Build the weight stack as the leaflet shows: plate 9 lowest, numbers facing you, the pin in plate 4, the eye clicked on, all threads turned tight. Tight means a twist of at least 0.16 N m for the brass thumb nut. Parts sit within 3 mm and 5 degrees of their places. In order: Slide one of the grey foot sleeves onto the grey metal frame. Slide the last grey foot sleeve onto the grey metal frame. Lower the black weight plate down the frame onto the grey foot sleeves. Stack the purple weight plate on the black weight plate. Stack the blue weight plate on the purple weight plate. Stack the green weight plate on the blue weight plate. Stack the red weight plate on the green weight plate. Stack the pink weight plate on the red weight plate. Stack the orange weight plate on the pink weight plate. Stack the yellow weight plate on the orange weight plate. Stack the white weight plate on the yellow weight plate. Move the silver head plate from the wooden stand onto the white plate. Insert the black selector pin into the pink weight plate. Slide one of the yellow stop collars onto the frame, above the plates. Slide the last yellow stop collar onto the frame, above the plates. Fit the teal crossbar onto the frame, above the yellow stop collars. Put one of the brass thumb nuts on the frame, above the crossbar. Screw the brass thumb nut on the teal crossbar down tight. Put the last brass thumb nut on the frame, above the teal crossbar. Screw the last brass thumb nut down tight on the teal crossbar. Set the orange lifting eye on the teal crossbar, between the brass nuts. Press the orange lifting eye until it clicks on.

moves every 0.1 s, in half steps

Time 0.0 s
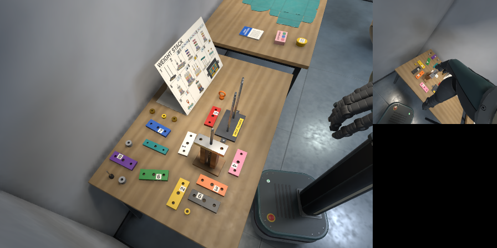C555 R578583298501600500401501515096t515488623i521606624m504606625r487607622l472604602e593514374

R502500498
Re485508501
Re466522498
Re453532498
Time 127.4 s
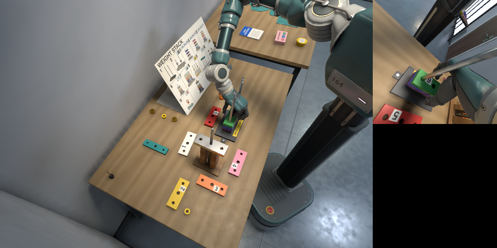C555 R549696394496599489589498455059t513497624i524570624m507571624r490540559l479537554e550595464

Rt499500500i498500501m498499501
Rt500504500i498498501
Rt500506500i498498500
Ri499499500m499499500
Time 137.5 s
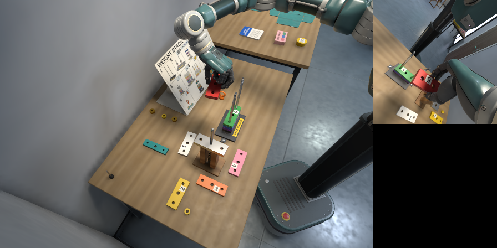C555 R529639388499599489594497466038t515512625i524564626m506565626r490541558l480538554e566589443

B463540454
B469534461
B477525471
B486515482
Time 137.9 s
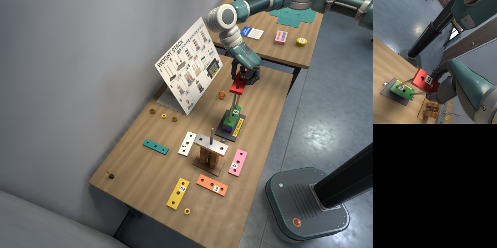C555 R549639391497599489590497456038t515512625i524564626m506565626r490541558l480538554e595590442

hold
hold
hold
hold
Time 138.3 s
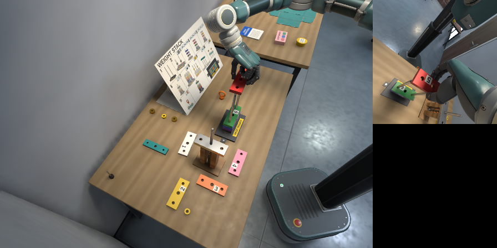C555 R548640392498599489590497456038t515511625i524564626m506565626r490541558l480538554e597590442

hold
hold
hold
hold
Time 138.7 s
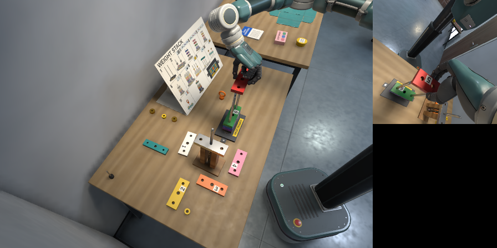C555 R549640392498599489590497456038t515512625i524564626m506565626r490541558l480538554e597589442

hold
hold
R504500501
R503504505500502502500
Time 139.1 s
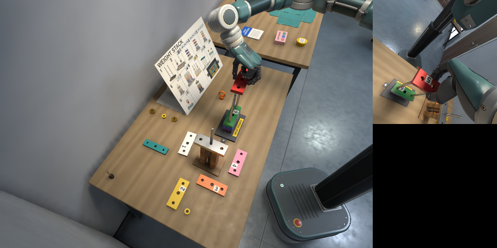C555 R549640392498599489590497456038t515512625i524564626m506565626r490541558l480538554e598590442

R503506507
R503504505
hold
hold
R502496498
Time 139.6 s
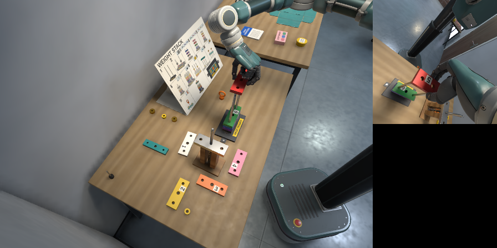C555 R549642393497599488589497455038t515512625i524564626m506565626r490541558l480538554e598590442

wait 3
R502498498
R502502500
R502504500500500502500
R502504502
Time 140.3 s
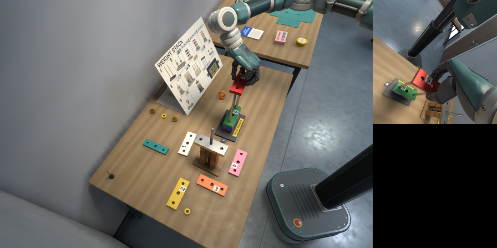C555 R549643394497599488589498455038t515512625i524564626m506565626r490541558l480538554e598591442

R502504500
R502506498
R502506498
R502504498
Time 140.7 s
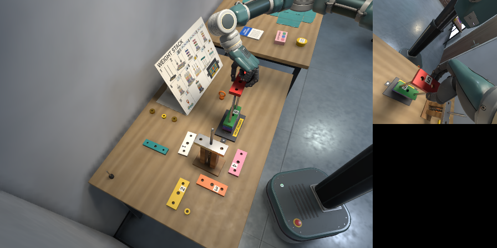C555 R549645394497599488589498455038t515512625i524564626m506565626r490541558l480538554e598591443

R502504498
R503504497
R503502497
R502498498500500502500
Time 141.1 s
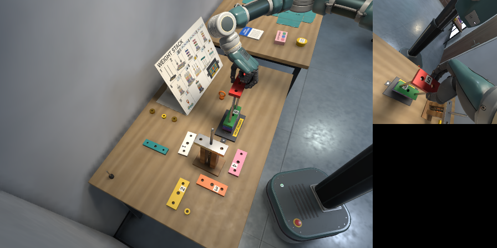C555 R549647394497599488589498455038t515512625i524564626m506565626r490541558l480538554e598592442

hold
R504496499
hold
R502504498
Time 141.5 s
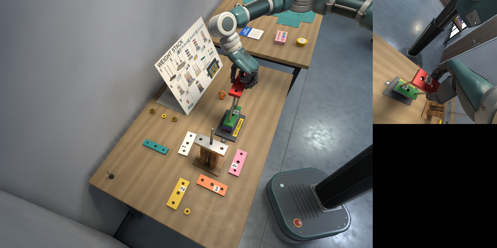C555 R549647394496599488589498455038t515512625i524564626m506565626r490541558l480538554e599592443

R502518498
R502542498
R502568498
R502588498e488530487
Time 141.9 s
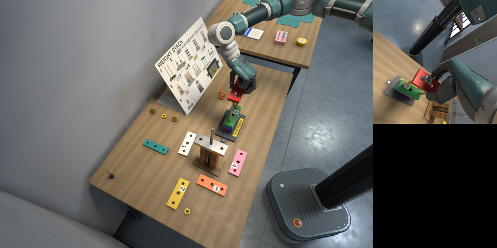C555 R549657394496599488589498455038t515512625i524564626m506565626r490541558l480538554e598595442

R502596498e487528485
R502594498
R502592498
R502586498
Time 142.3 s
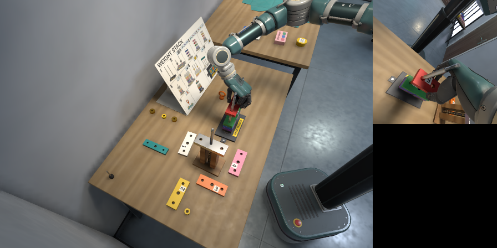C555 R549678394496599488589498455038t515512625i524564626m506565626r490541558l480538554e596603438

R502572498
R502552498
R502532498
R502516500
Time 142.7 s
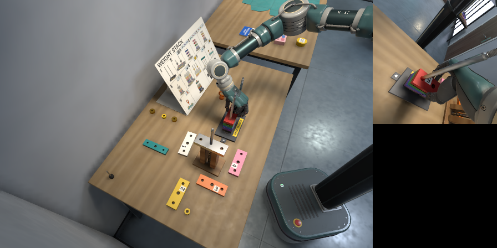C555 R549692394496599488589498455038t515512625i524564626m506565626r490541558l480538554e594609435

R502502498e497498497
Re495498497
hold
hold
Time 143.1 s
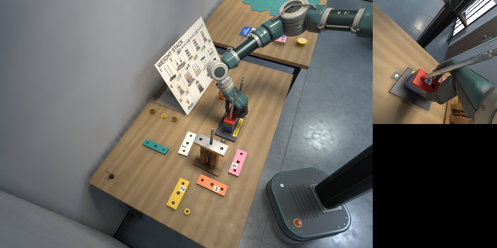C555 R549692394496599488589498455038t515512625i524564626m506565626r490541558l480538554e594609434

Rt501487500i501507500m501508500l499500501
Rt502484499i500506499m501507499
Rt504484499i500506499
R502500498t501491499i499505500m499504500
